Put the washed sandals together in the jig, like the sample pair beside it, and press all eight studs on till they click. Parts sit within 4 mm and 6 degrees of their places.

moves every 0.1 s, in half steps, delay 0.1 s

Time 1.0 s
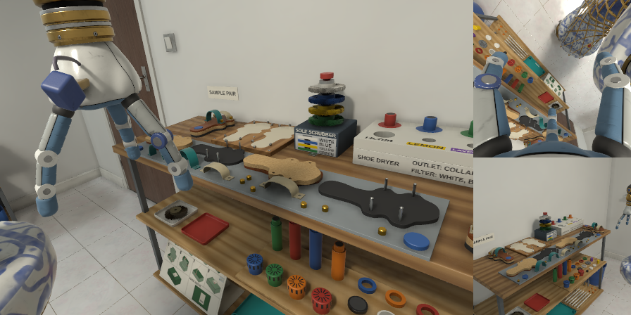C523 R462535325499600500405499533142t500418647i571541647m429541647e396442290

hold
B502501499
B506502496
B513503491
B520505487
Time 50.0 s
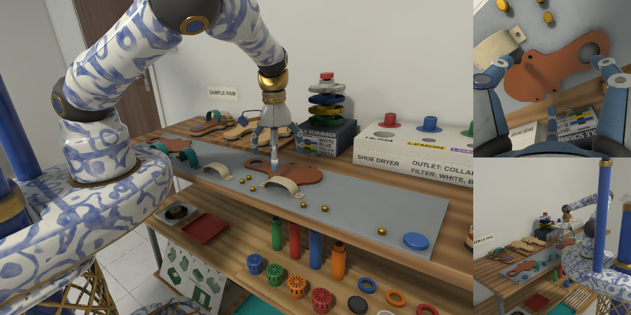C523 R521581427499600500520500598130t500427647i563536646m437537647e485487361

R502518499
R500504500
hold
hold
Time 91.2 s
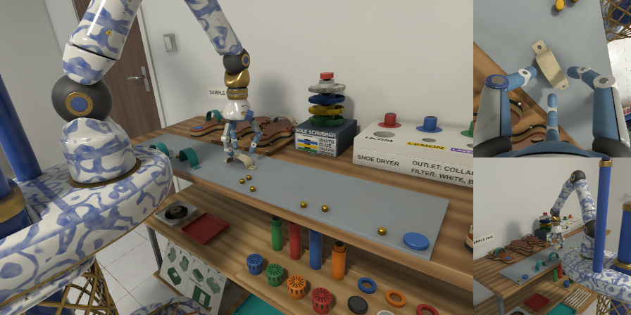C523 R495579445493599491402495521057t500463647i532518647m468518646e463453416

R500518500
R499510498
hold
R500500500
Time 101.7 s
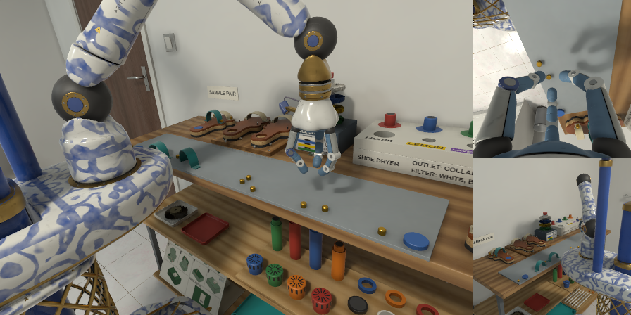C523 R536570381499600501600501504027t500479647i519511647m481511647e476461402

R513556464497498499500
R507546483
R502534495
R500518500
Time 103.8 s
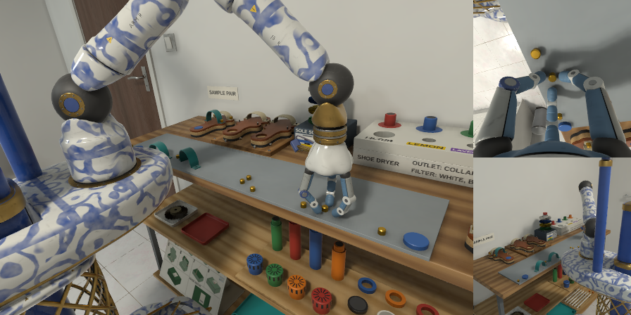C523 R539587375500600500600500506022t500482647i517510647m484509647e484470399

Rt500505500i496497500m505498500
Ri496497500m504498500
Rt500502499i497499499m502499499
Rt500502498i497498498m502499498
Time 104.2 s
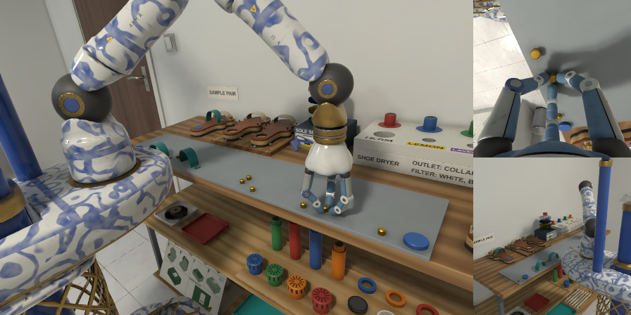C523 R539587375500600500600500506013t500486647i514508647m489507647e484470399

Rt500504498i495497497m503498498
Ri496497498
hold
hold
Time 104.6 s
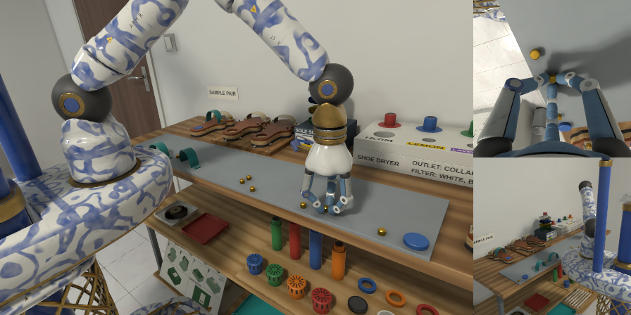C523 R539587375499600500600501506010t500487646i513509646m491505645e484470399

R500484500
R496468506
R484458522i497495498
R474454543500498500500
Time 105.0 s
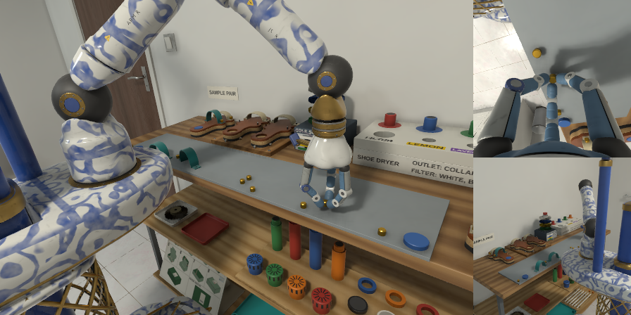C523 R538581377500600500600500506010t500487646i513509646m492505645e480466400

R463460565500496500500
R455472583500496500500
R448484590500494500500
R449492592
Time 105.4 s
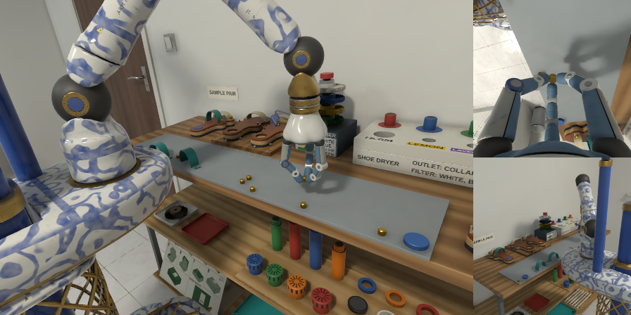C523 R528575393501600500600499509010t500486646i513508646m492505645e470457408

R451496593501496502500e462480543
R454496594503494501500e462482543
R457496595502494499500e464484536
R459496596500494500500
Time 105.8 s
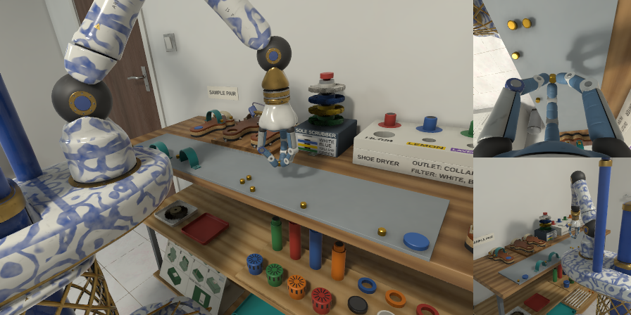C523 R517574414501600500599499513010t500486646i513508646m492505645e461452417

R466494598501494502500
R471494601503494501500
R480494602502494499500
R486494602502494499500
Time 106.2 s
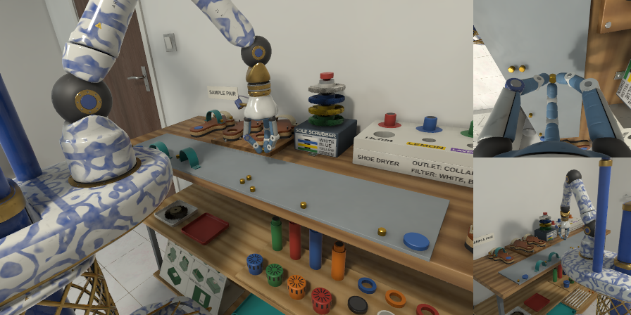C523 R511573436501600500598499517010t500486646i513508646m492505645e455452425

R495496603502494499500
R508496603502494499500
R524494600502494499500
R539494596502492499500
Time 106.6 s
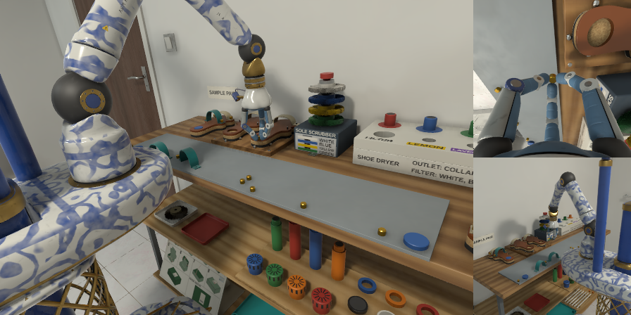C523 R513572459501600500598499522010t500486646i513508646m492505645e455456435

R553494587502492499500
R565496579502494499500
R574496574502494499500
R579496570501494497500
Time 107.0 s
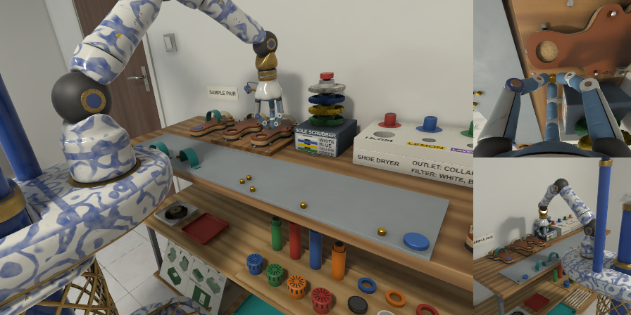C523 R526570477501600500596499527010t500486646i513508646m492505645e463468444

R578496566501494497500
R575498565
R571504558504496499500
R561508549503496497500
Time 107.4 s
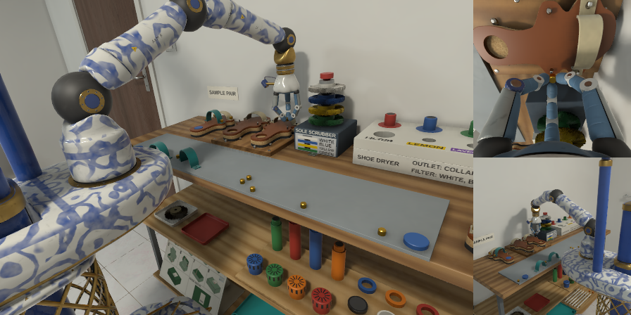C523 R542570492501600501595499531010t500486646i513508646m492505645e475488449

R541512534501496497500
R526516521
R513510508
hold
